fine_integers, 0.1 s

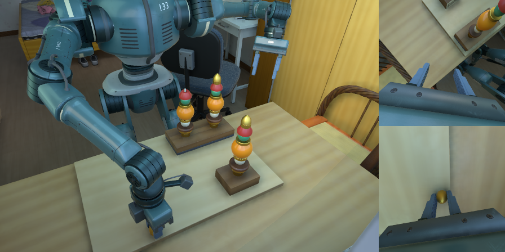R 607 -179 816, 0 0 -100, 99 17 0, 25. L 306 357 968, 27 -32 -91, -77 -64 0, 60. Base. Camera 958 -255 1404, -71 34 -62, 44 90 0
60689,-17906,81629,-20297,-23978,25,2497,30588,35704,96836,26265,-12287,5802,6014,0,0,0

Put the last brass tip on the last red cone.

59484,-16921,84929,-19448,-24672,25,1343,30557,35718,96877,26266,-12287,5808,6014,2,-2,0
